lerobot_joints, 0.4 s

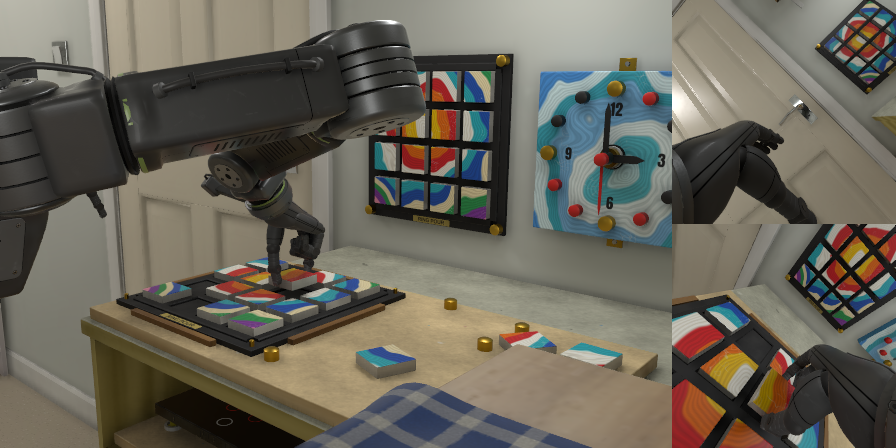R joints 103 34 -114 118 52 -69 96, 502 -80 60, 0 0 -100, 100 0 0, 31, tips 13 9 105, 12 66 105, 6 38 53, -8 36 47, -18 35 43. L joints -21 53 22 129 22 -33 37, 500 380 130, 71 0 -71, -71 0 -71, 81, tips 13 10 103, 18 -89 104, 3 -90 105, -11 -90 102, -24 -88 86. Torso joints 625. Base. Camera -187 -801 344, 72 66 -21, 68 -74 -1
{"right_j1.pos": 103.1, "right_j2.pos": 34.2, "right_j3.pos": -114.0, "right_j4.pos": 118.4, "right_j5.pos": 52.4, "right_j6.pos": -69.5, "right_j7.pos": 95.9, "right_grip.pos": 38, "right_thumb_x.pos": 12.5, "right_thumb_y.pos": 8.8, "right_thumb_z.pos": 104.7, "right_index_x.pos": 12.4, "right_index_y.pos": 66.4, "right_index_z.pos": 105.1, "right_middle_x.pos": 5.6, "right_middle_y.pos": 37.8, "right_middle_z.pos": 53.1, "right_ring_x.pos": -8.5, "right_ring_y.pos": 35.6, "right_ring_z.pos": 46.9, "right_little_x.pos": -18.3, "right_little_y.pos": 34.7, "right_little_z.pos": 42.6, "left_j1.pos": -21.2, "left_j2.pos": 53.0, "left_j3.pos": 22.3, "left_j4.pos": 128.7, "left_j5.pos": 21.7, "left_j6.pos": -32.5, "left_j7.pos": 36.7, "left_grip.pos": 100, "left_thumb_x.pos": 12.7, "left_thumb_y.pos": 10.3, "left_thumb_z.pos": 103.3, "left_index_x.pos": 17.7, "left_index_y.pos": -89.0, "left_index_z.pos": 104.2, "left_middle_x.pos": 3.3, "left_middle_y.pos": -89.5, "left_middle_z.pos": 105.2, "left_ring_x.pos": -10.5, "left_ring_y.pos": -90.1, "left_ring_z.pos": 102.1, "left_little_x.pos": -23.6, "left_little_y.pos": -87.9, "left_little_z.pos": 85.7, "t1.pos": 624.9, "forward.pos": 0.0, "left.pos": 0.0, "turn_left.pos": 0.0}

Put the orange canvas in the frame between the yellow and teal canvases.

{"right_j1.pos": 100.7, "right_j2.pos": 33.7, "right_j3.pos": -114.9, "right_j4.pos": 117.5, "right_j5.pos": 49.5, "right_j6.pos": -68.5, "right_j7.pos": 96.5, "right_grip.pos": 20, "right_thumb_x.pos": 12.6, "right_thumb_y.pos": 11.8, "right_thumb_z.pos": 104.7, "right_index_x.pos": 12.4, "right_index_y.pos": 63.4, "right_index_z.pos": 105.1, "right_middle_x.pos": 5.6, "right_middle_y.pos": 37.8, "right_middle_z.pos": 53.1, "right_ring_x.pos": -8.5, "right_ring_y.pos": 35.8, "right_ring_z.pos": 46.6, "right_little_x.pos": -17.9, "right_little_y.pos": 34.2, "right_little_z.pos": 43.0, "left_j1.pos": -21.3, "left_j2.pos": 53.0, "left_j3.pos": 22.3, "left_j4.pos": 128.7, "left_j5.pos": 21.7, "left_j6.pos": -32.5, "left_j7.pos": 36.7, "left_grip.pos": 100, "left_thumb_x.pos": 12.7, "left_thumb_y.pos": 10.3, "left_thumb_z.pos": 103.3, "left_index_x.pos": 17.7, "left_index_y.pos": -89.0, "left_index_z.pos": 104.2, "left_middle_x.pos": 3.3, "left_middle_y.pos": -89.5, "left_middle_z.pos": 105.2, "left_ring_x.pos": -10.5, "left_ring_y.pos": -90.1, "left_ring_z.pos": 102.1, "left_little_x.pos": -23.6, "left_little_y.pos": -87.9, "left_little_z.pos": 85.7, "t1.pos": 624.9, "forward.pos": 0.0, "left.pos": 0.0, "turn_left.pos": 0.0}
